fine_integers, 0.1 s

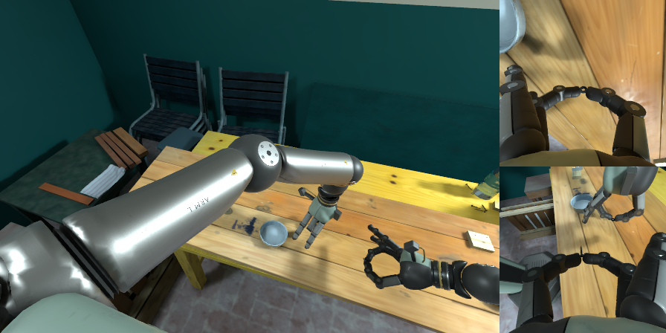R 476 -193 111, 15 84 -52, 99 -17 0, 1, tips 0 -11 129, 23 99 133, 0 7 130, -23 95 135. L 593 -65 36, -2 -1 -100, 87 -50 -1, 6, tips 0 14 129, 23 -91 139, 0 -10 131, -23 -82 143. Camera 132 22 737, 67 23 -71, 32 -95 0
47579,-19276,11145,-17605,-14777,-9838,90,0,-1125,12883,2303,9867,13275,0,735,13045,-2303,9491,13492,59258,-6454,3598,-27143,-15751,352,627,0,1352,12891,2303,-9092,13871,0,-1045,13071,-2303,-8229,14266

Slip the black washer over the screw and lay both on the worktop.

48013,-16894,11151,-17608,-14786,-9838,0,0,-1101,12786,2303,9852,13302,0,618,12946,-2303,9524,13458,58364,-5736,4814,-27139,-16384,1189,0,0,1099,12722,2303,-9121,13888,0,-605,12818,-2303,-8227,14258
